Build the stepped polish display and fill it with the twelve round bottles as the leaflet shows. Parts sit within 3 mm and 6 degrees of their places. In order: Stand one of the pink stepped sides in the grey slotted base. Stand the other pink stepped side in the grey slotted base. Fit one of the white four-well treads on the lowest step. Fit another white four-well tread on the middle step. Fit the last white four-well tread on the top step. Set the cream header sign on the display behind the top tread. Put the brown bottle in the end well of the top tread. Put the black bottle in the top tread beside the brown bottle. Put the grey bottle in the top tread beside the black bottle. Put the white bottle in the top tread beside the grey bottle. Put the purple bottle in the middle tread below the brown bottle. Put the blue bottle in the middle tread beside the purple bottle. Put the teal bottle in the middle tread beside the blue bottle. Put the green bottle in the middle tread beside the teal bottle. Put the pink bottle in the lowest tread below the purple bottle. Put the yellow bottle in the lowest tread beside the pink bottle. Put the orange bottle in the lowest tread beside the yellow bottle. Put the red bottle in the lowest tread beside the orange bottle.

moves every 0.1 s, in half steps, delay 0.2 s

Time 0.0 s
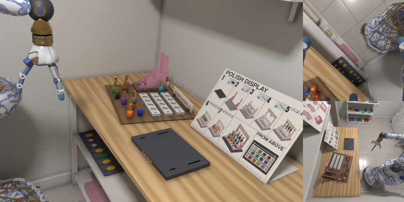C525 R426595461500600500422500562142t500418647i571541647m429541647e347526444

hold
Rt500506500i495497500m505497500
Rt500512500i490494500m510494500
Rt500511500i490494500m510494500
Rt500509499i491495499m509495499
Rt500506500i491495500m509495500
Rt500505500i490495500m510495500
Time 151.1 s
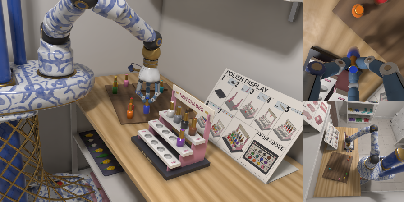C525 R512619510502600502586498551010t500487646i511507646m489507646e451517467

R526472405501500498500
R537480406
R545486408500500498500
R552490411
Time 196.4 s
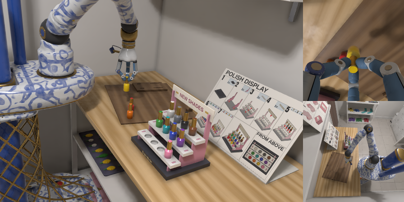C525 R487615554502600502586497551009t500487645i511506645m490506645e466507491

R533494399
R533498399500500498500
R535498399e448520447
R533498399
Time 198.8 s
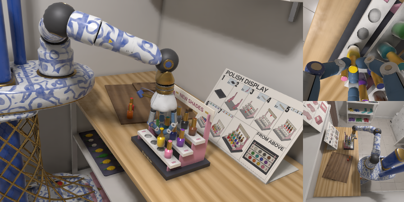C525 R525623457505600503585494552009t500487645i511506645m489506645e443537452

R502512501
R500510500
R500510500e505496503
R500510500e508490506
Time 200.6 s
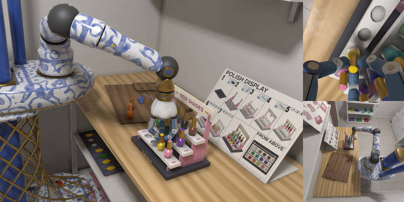C525 R525629457505600503585494552016t500483645i513508645m487508646e446537453

hold
hold
R498478500
R496456501
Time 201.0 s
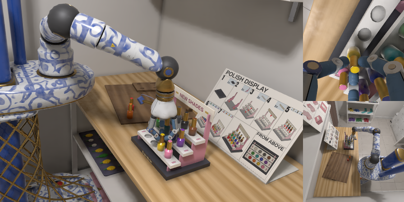C525 R525629457505600503585494552018t500483645i515509645m485509645e446537453

R489452507
R484458518t500498501i501501500m498501501
R471470542499500502500t500497501i502501501m497501501
R458482564t500497501i502501501m497501501
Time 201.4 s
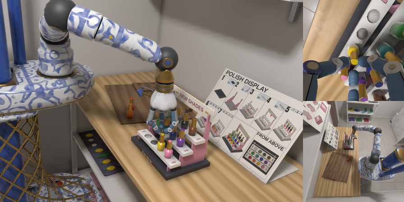C525 R524621458505600503585494552018t500483645i515509645m485509645e444533454

R452490580t500498501i502501501
R449496587501500504500
R450502591
R453504594499500504500i501500500
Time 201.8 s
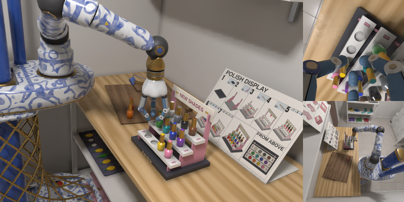C525 R515617472505600502585495552024t500480646i517510646m483510646e439524456

R458508595
R464510597501500504500
R466512597501500504500
R468514596e535488526
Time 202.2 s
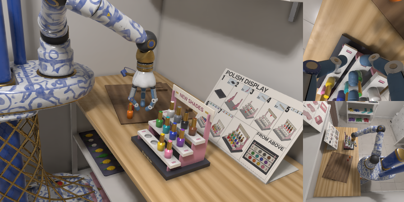C525 R506618492503600501586497552025t500479646i518510646m483510646e439516461

R468516596499500502500e544492528
R468518596
R471522590501500504500
R474526579
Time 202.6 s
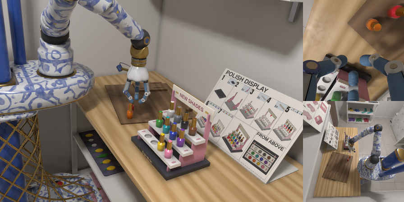C525 R499621513501600500586499552025t500479646i518510646m482510646e447513467

R482532554
R491532531
R497520511
R499508502
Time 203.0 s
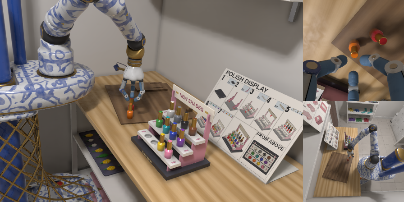C525 R494628529500600500586500552025t500479646i518510646m482510646e460514475

hold
hold
R500514498
R499530496
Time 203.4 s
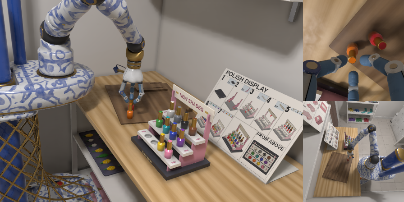C525 R494629529500600500586500552025t500479646i518510646m482510646e461515475

R500532498
R498526500
R498514500
R500504500
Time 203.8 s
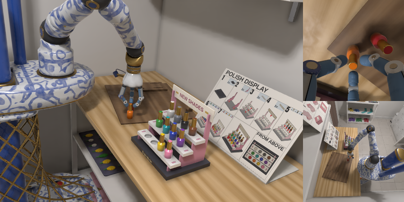C525 R494635529500600500586500552025t500479646i518510646m482510646e463518475

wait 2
Rt500502500i498499500m502499500
Rt500505500i496498500m504498500
Ri496498500
Rt500505500i496498500m504498500
Rt500505500i496498500m504498500
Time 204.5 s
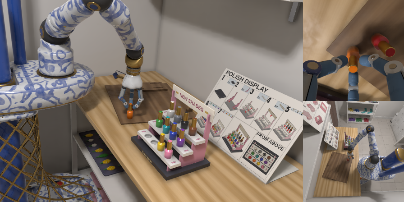C525 R494636529500600500586500552021t500482646i516509647m484509646e464519475

Rt500502499i497498499m503498499
Rt500511494i485491491m515491491
Rt500519488i476486482m524486482
R500496498t500519488i476486482m524486482
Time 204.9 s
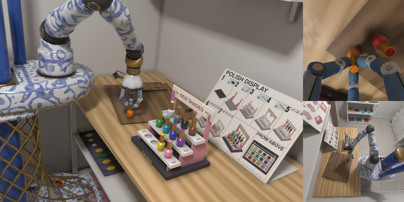C525 R494636529500600500586500552013t500486646i513508647m487507647e464519475

R502480493t500519489m524486482
R504464483t500520488i474485481m526485480
R510460456t500521487i473485479m527484478
R518464430501500498500
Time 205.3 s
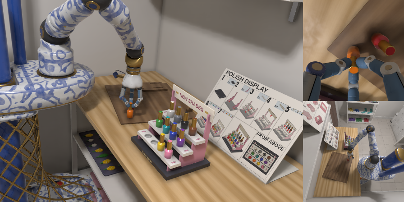C525 R494635528500600500586500552010t500488645i511507645m489507645e463518475

R523470412
R525474403501500498500i473484479
R527476401501500498500
R526478399501500496500
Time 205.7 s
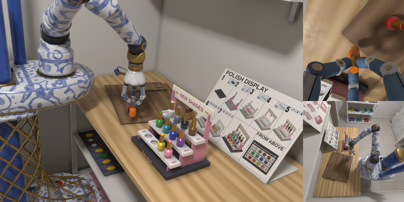C525 R497627514501600501586499552010t500488645i511507645m489507645e451514468

R531480400
R535480401500500498500
R542482405501500498500
R548486410501500496500
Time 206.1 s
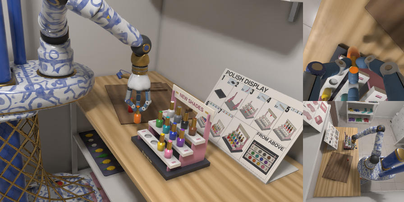C525 R504621489503600503586496552010t500488645i511506645m489507645e437517460

R550492420
R550500436
R542516461
R528526481
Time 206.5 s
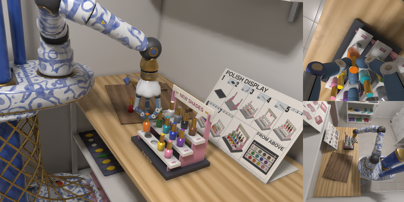C525 R513619472504600504585494552010t500488645i511506645m489507645e437523456

R515518494
R504506501
hold
hold
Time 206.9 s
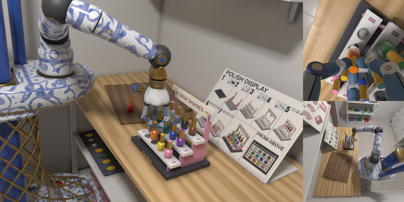C525 R519623466504600504585494552010t500488645i511506645m489507645e442528455

R502506501
R502514501
R502516500
R502512500500500498500
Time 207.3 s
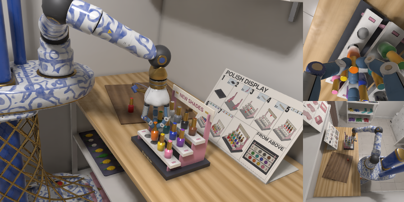C525 R519623467505600503585494552010t500488645i511506645m489507645e442528455

R500510500
R500512500
R500512500i472485478m527484478
R500510500
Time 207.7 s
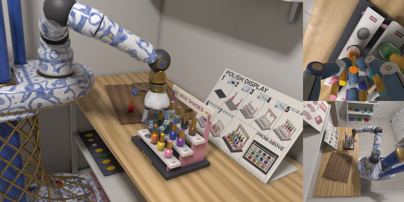C525 R520627467505600503585494552010t500488645i511506645m489507645e443530455

hold
hold
hold
Rt500511494i485492491m515491491
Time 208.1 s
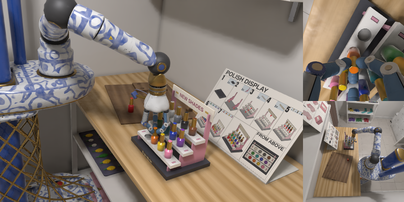C525 R520629467505600503585494552009t500488645i511507645m489506645e443531455

Rt500501500i499500500m501500500
Rt500499500i501500500m499500500
Rt500499500i501501500m499501500
Rt500498499i501500499m499500499
Rt500498499i502501499m498501499
Rt500497499i503501499m498501499
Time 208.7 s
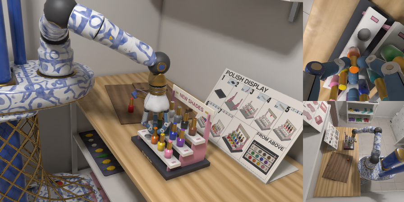C525 R520629467505600503585494552014t500486646i513508646m487508646e443531455

Rt500498500i502501500m498501500
hold
Rt500499501i501501501m499501501
Rt500498501i501501501m498501501
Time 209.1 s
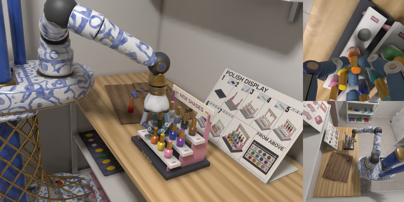C525 R520629467505600503585494552019t500483645i516509645m485509645e443531455

Rt500497501i502501501m498501501
hold
R498488500
R498466500
R493454504
R486454512
